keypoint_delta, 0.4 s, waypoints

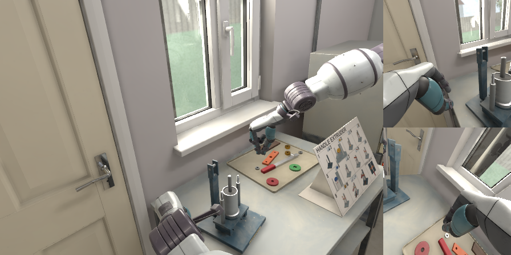R 225 526 864, -5 100 -2, -89 -3 45, 0, tips 22 48 153, 25 65 155, 9 54 91. L -79 547 550, 16 88 45, 56 30 -77, 20, tips 22 -38 153, 30 -78 154, 6 -78 155. Base. Camera 663, -4 42 91, 100 9 0

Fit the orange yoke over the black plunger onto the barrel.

R550531574500499504502499508t500504499i501497499m500500495 L500500500t500500499i500499500m499500500 B500500500
